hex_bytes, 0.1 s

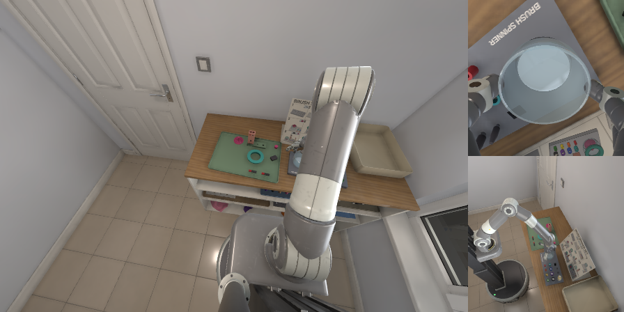R 412 773 515, -1 100 2, -59 -3 81, 94, tips 0 -61 176, 30 95 176, 0 56 178, -30 95 176. Base. Camera 1725, 0 83 56, 100 0 0

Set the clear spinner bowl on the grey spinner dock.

8087F88197E97F08007AF800800800800800800800800800800800800800800800
